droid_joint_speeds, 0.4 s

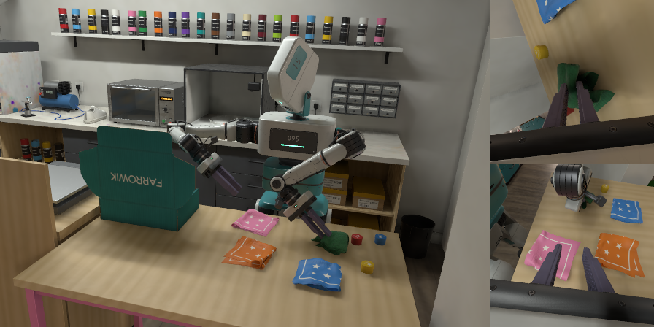R joints 83 74 -78 112 -48 67 -60, 398 -171 164, -1 76 -65, 100 1 -1, 41. L joints 105 2 -125 101 -92 105 77, 425 187 46, 21 76 -62, -17 -59 -79, 17. Torso joints 327. Base. Camera 1767 224 747, -92 -24 -32, -27 96 4

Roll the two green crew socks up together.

[0.00, 0.00, 0.00, 0.00, 0.00, 0.00, 0.00, 0.68, 0.17, 0.23, 0.18, 0.16, 0.12, -0.17, -0.12, 0.82, 0.001, 0.000, 0.000, 0.000]
